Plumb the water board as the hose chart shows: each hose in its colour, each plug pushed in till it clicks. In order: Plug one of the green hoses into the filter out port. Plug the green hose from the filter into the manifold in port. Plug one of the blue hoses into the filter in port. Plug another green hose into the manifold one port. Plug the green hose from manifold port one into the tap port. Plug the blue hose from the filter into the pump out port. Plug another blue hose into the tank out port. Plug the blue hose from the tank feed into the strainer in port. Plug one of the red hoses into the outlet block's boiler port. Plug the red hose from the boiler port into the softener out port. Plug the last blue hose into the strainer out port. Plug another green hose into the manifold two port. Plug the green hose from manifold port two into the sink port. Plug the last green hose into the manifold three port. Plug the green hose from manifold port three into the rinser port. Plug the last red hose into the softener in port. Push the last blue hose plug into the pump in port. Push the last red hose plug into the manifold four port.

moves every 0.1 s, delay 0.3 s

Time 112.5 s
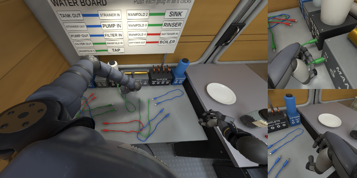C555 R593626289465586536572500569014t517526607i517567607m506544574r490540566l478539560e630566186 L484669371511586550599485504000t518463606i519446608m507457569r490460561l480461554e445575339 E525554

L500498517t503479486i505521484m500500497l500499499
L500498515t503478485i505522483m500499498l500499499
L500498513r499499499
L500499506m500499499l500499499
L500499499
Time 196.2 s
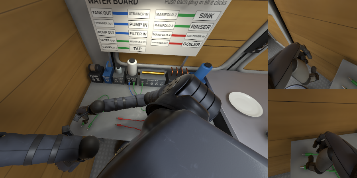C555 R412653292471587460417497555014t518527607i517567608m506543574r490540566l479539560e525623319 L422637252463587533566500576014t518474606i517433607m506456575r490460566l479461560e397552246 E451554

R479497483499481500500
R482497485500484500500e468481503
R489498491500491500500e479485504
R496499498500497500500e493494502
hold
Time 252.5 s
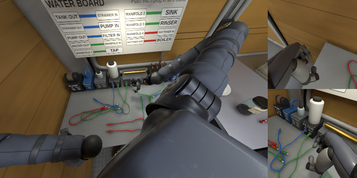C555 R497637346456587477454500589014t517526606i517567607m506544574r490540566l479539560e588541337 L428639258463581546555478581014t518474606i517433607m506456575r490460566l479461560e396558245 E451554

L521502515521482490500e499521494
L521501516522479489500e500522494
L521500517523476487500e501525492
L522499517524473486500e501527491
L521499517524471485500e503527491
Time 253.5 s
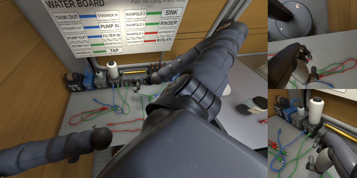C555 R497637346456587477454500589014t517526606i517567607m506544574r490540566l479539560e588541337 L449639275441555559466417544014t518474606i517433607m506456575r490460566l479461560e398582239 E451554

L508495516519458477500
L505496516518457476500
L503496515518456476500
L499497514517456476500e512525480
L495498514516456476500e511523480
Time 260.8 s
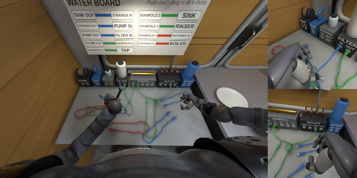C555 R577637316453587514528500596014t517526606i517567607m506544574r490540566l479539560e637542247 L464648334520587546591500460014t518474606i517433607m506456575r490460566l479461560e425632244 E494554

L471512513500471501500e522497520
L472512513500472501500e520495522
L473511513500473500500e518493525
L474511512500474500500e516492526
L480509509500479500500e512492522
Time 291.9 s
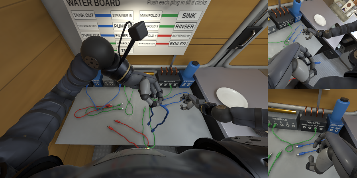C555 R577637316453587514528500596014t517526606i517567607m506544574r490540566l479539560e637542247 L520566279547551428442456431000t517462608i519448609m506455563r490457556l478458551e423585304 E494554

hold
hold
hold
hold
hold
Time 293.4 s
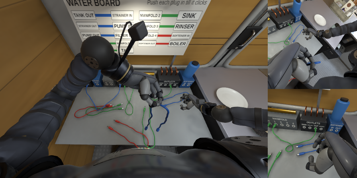C555 R577637316453587514528500596014t517526606i517567607m506544574r490540566l479539560e637542247 L520566279547551428442456431000t517462608i519448609m506455563r490457556l478458551e423585304 E494554

hold
hold
hold
hold
hold
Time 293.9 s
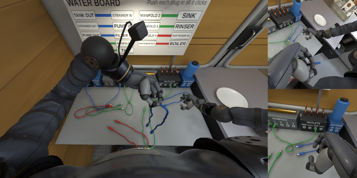C555 R577637316453587514528500596014t517526606i517567607m506544574r490540566l479539560e637542247 L520566279547551428442456431000t517462608i519448609m506455563r490457556l478458551e423585304 E494554

hold
hold
hold
hold
hold
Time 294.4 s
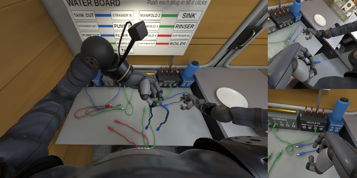C555 R577637316453587514528500596014t517526606i517567607m506544574r490540566l479539560e637542247 L520566279547551428442456431000t517462608i519448609m506455563r490457556l478458551e423585304 E494554

hold
hold
hold
hold
hold
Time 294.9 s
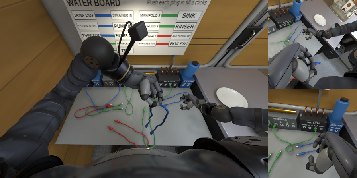C555 R577637316453587514528500596014t517526606i517567607m506544574r490540566l479539560e637542247 L520566279547551428442456431000t517462608i519448609m506455563r490457556l478458551e423585304 E494554

hold
hold
hold
hold
hold
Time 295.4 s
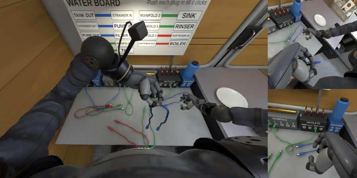C555 R577637316453587514528500596014t517526606i517567607m506544574r490540566l479539560e637542247 L520566279547551428442456431000t517462608i519448609m506455563r490457556l478458551e423585304 E494554

hold
hold
hold
hold
hold
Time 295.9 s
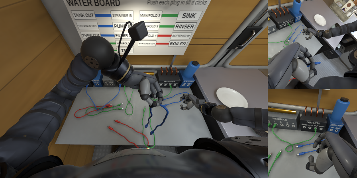C555 R577637316453587514528500596014t517526606i517567607m506544574r490540566l479539560e637542247 L520566279547551428442456431000t517462608i519448609m506455563r490457556l478458551e423585304 E494554

hold
hold
hold
hold
hold
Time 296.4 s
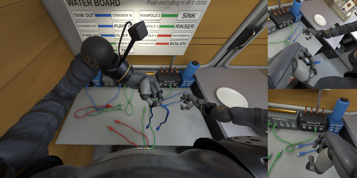C555 R577637316453587514528500596014t517526606i517567607m506544574r490540566l479539560e637542247 L520566279547551428442456431000t517462608i519448609m506455563r490457556l478458551e423585304 E494554

hold
hold
hold
hold
hold
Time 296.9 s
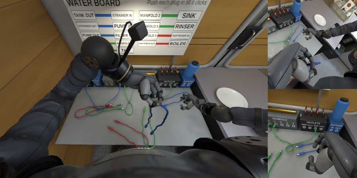C555 R577637316453587514528500596014t517526606i517567607m506544574r490540566l479539560e637542247 L520566279547551428442456431000t517462608i519448609m506455563r490457556l478458551e423585304 E494554

hold
hold
hold
hold
hold
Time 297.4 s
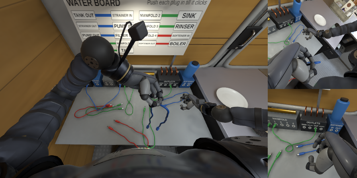C555 R577637316453587514528500596014t517526606i517567607m506544574r490540566l479539560e637542247 L520566279547551428442456431000t517462608i519448609m506455563r490457556l478458551e423585304 E494554

hold
hold
hold
hold
hold
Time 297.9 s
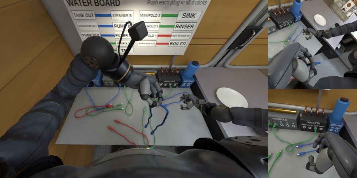C555 R577637316453587514528500596014t517526606i517567607m506544574r490540566l479539560e637542247 L520566279547551428442456431000t517462608i519448609m506455563r490457556l478458551e423585304 E494554

hold
hold
hold
hold
hold
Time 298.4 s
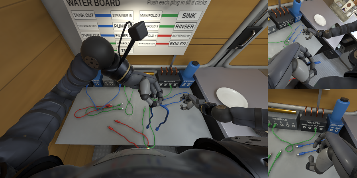C555 R577637316453587514528500596014t517526606i517567607m506544574r490540566l479539560e637542247 L520566279547551428442456431000t517462608i519448609m506455563r490457556l478458551e423585304 E494554

hold
hold
hold
hold
hold
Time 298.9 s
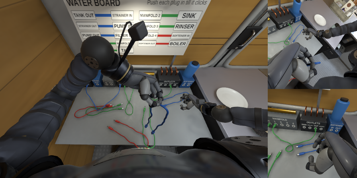C555 R577637316453587514528500596014t517526606i517567607m506544574r490540566l479539560e637542247 L520566279547551428442456431000t517462608i519448609m506455563r490457556l478458551e423585304 E494554

hold
hold
hold
hold
hold
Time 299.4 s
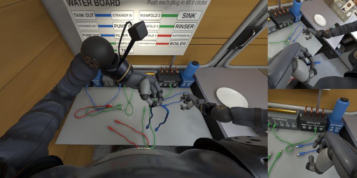C555 R577637316453587514528500596014t517526606i517567607m506544574r490540566l479539560e637542247 L520566279547551428442456431000t517462608i519448609m506455563r490457556l478458551e423585304 E494554

hold
hold
hold
hold
hold
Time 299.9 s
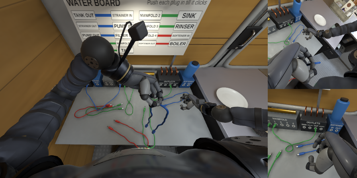C555 R577637316453587514528500596014t517526606i517567607m506544574r490540566l479539560e637542247 L520566279547551428442456431000t517462608i519448609m506455563r490457556l478458551e423585304 E494554

hold
hold
hold
hold
hold
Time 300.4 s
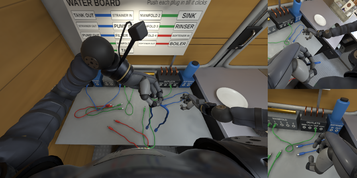C555 R577637316453587514528500596014t517526606i517567607m506544574r490540566l479539560e637542247 L520566279547551428442456431000t517462608i519448609m506455563r490457556l478458551e423585304 E494554

hold
hold
hold
hold
hold
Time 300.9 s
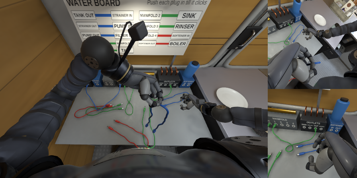C555 R577637316453587514528500596014t517526606i517567607m506544574r490540566l479539560e637542247 L520566279547551428442456431000t517462608i519448609m506455563r490457556l478458551e423585304 E494554

hold
hold
hold
hold
hold
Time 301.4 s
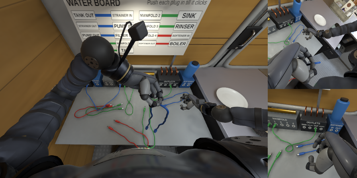C555 R577637316453587514528500596014t517526606i517567607m506544574r490540566l479539560e637542247 L520566279547551428442456431000t517462608i519448609m506455563r490457556l478458551e423585304 E494554

hold
hold
hold
hold
hold
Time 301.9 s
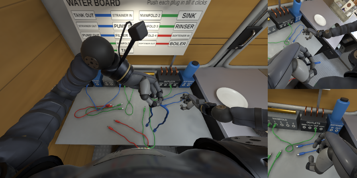C555 R577637316453587514528500596014t517526606i517567607m506544574r490540566l479539560e637542247 L520566279547551428442456431000t517462608i519448609m506455563r490457556l478458551e423585304 E494554

hold
hold
hold
hold
hold
